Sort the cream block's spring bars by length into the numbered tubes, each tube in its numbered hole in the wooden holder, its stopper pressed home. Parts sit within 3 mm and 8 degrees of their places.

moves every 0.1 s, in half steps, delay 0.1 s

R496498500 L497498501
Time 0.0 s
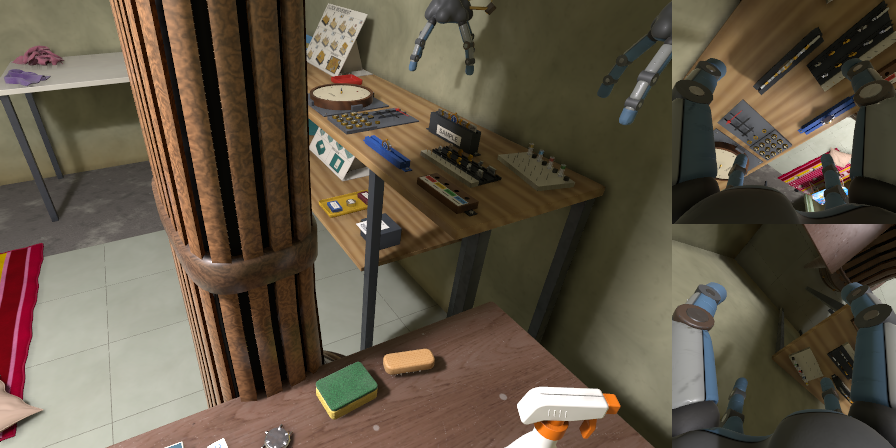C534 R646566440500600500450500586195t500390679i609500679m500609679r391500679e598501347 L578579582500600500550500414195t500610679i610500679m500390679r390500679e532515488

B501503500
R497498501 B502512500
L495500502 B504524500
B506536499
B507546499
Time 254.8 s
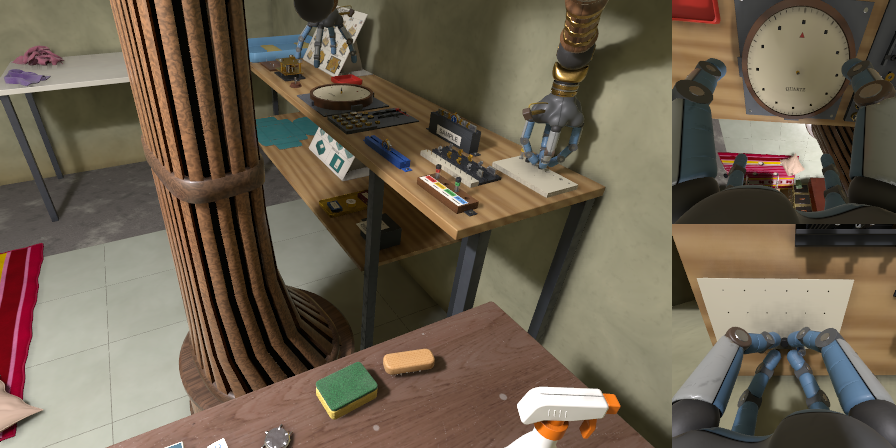C534 R642630521500600500534500594022t500480678i520500678m500521679r479500679e591496454 L490597679500600500596500473195t500610679i610500679m500390679r390500679e483539575

R496506500
hold
hold
Rt500502500i498500500m500497500r502500500
R497498501t500504500i496500500m500495500r505500500
hold
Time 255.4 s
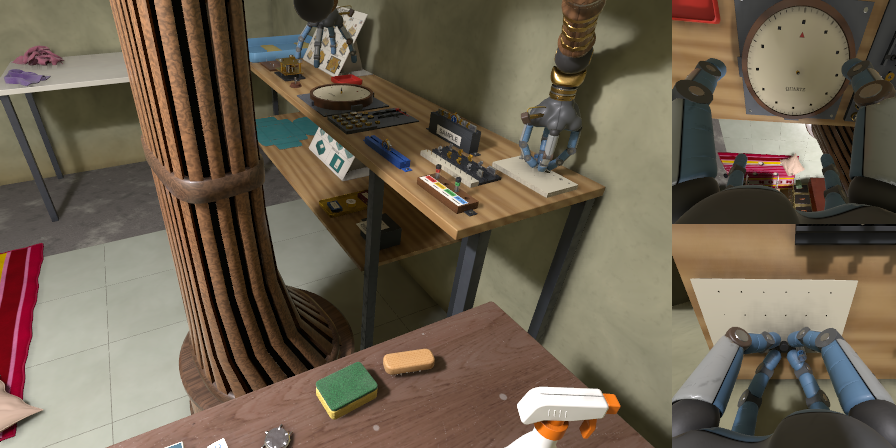C534 R642632521500600500534500594021t500480678i520500678m500520679r480500679e590498455 L490597679500600500596500473195t500610679i610500679m500390679r390500679e483539575

Rt500504500i496500500m500495500r505500500
Rt500504500i496500500m500495500r505500500
Rt500504500i495500500m500495500r505500500
Rt500500499i499500499m500498499r502500499
Rt500500499
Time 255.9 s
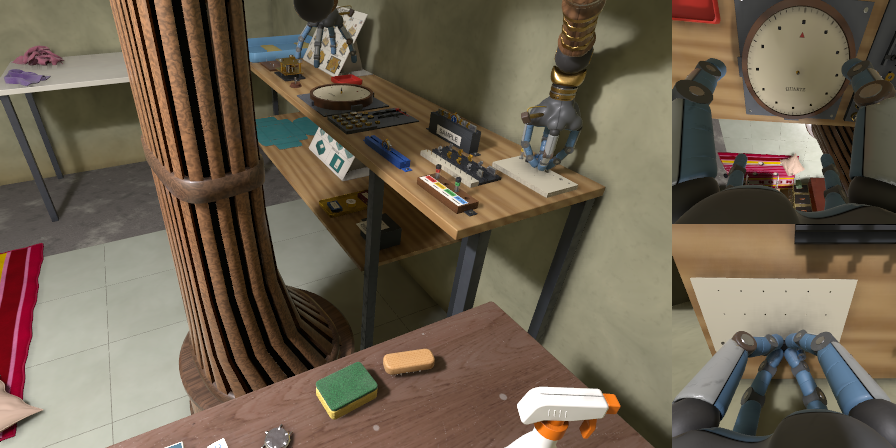C534 R642632521500600501534499594010t500485679i515500680m500515680r486500680e590498455 L490597679500600500596500473195t500610679i610500679m500390679r390500679e483539575

R496498498
R497486501r501500499
R497470501
R495450506e515468492
R490442511i499500500
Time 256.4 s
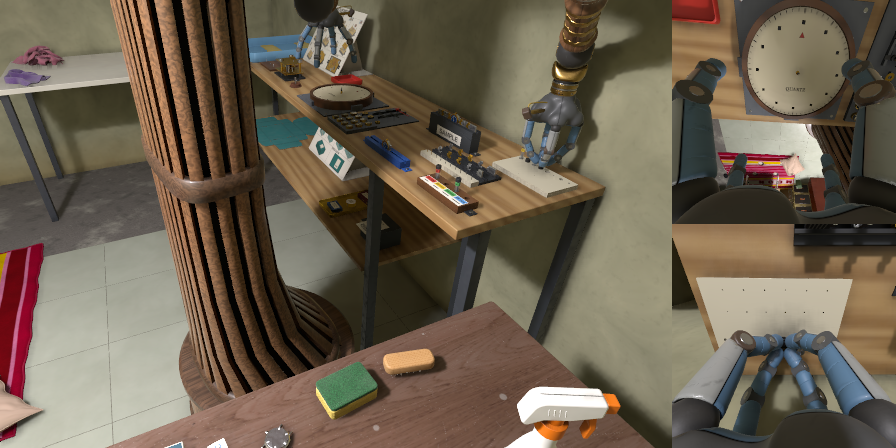C534 R642628521500600500534500594009t500485678i516500678m500514679r486500678e590496453 L490597679500600500596500473195t500610679i610500679m500390679r390500679e483539575

R486462520t500501500m500498500r501500500
R489488519t500504500i496500500m500496500r504500500
Rm500495500
R497498501t500504500i496500500m500495500r505500500
Rt500505500i495500500m500494499r506500499
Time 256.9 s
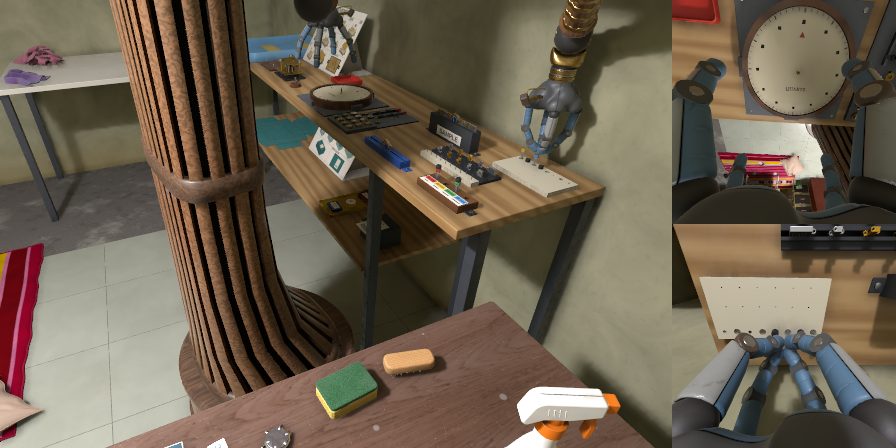C534 R640622525500600500534500594005t500487679i513500679m500512680r488500680e593491452 L490597679500600500596500473195t500610679i610500679m500390679r390500679e483539575

Rt500502500i499500500m500499499r502500499
R500496491t500494499i505500499m500507498r494500498
R506498483t500491499i508500499m500509498r491500498
R507502481m500508499
R503508484t500496500
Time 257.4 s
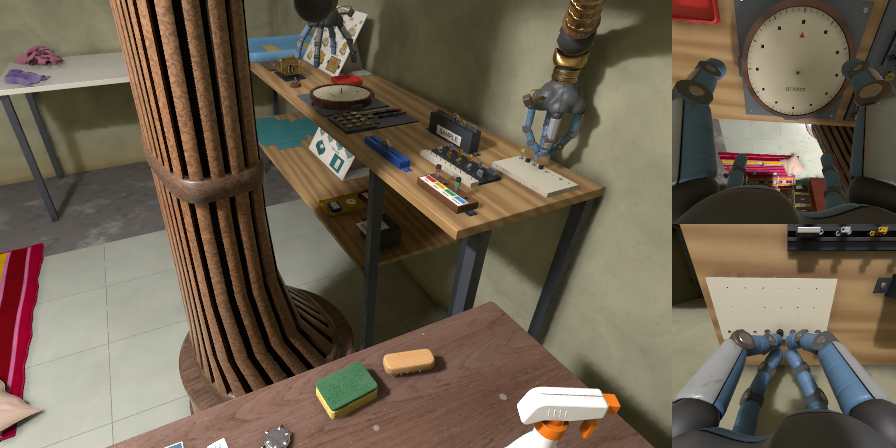C534 R641622522500600500534500594016t500482679i518500679m500517678r483500678e593491451 L490597679500600500596500473195t500610679i610500679m500390679r390500679e483539575

R500506491
hold
R497498501498500499500
hold
hold
